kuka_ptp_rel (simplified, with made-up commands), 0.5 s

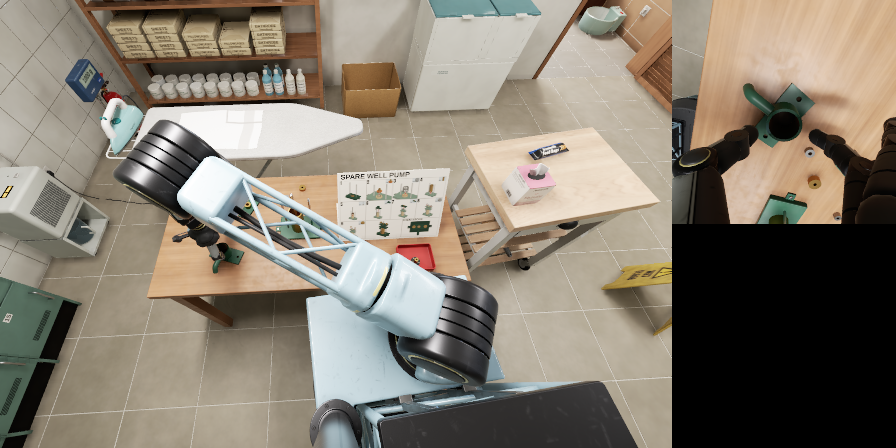R joints -57 67 -10 84 16 29 26, 535 574 889, 3 0 -100, 97 23 3, 68, tips 0 -47 176, 30 124 157, 0 44 178, -30 124 157. Torso joints 749. Base. Camera 6 194 1883, 49 -7 -87, -15 -99 0

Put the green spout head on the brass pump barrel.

PTP_REL {A1 0.31, A2 2.34, A3 0.38, A4 -1.76, A5 -0.14, A6 -0.64, A7 -0.27}
GRIP(68.8)
